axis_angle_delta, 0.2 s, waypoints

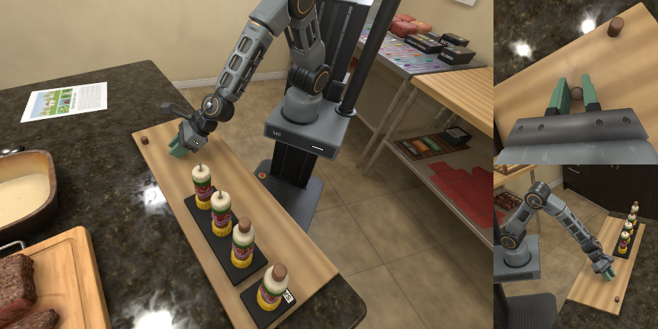R 528 -256 42, 47 -55 -69, -76 -65 0, 23. Base. Camera 908 151 552, -62 -27 -74, -45 89 5

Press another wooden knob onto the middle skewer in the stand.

position: 0.0 0.0 0.0; rotation: 0.08 1.00 -0.02 0.5; gripper: 2.2
base: 0.0 0.0 0.0
